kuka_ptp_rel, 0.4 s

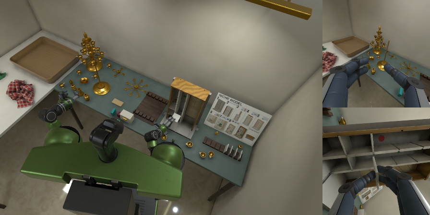R joints -20 -10 111 -46 -69 59, 569 -244 979, 82 -57 9, -8 5 100, 0, tips 0 -8 144, 12 8 146, -12 8 146. L joints 49 11 141 70 -97 76, 502 437 1221, 91 25 -35, 26 -96 0, 34, tips 0 26 145, 12 -25 147, -12 -25 146. Torso joints 633. Base. Camera -217 -183 2276, 56 2 -83, 14 -99 6

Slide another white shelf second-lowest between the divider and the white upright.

R: PTP_REL {A1 0.26, A2 0.42, A3 -0.31, A4 0.15, A5 0.10, A6 -0.29}
L: PTP_REL {A1 0.00, A2 0.01, A3 -0.05, A4 0.00, A5 0.01, A6 -0.03}
L: GRIP(33.6)
